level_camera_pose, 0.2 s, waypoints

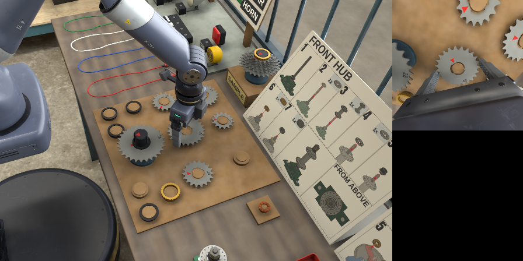R 28 806 669, 0 100 0, 45 0 89, 100. Base. Camera 828, 5 77 63, 100 -7 0
R507701417500600500545500589100 B500500500

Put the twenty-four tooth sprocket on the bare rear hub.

R507696417500600500540500592088
